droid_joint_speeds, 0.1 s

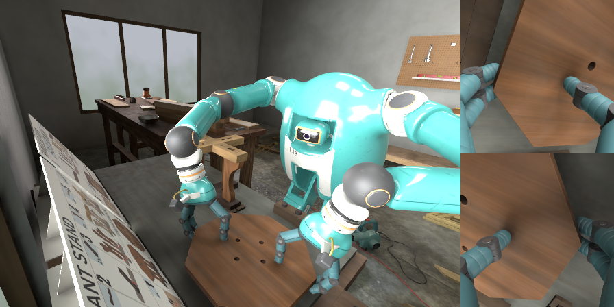R joints 102 21 -78 40 109 -77 104, 598 35 862, -13 31 -94, 37 -87 -33, 66, tips 0 -37 145, 12 45 146, -12 46 147. L joints 68 69 -50 101 -92 72 -24, 519 226 860, 13 -31 -94, 35 -87 33, 65, tips 0 37 145, 12 -45 147, -12 -45 146. Torso joints 442. Base. Camera 872 388 1248, -63 -69 -36, -75 66 5

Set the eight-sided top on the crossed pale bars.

[0.01, 0.00, 0.01, -0.01, 0.00, -0.01, 0.00, 0.62, 0.000, -0.059, 0.007, 0.000, 0.032, 0.001, 0.000, 0.027, 0.001, 0.01, 0.01, 0.01, 0.00, 0.01, 0.01, -0.01, 0.48, 0.000, 0.062, 0.007, 0.000, -0.024, 0.001, 0.000, -0.027, 0.001, 0.000, 0.000, 0.000, 0.00]
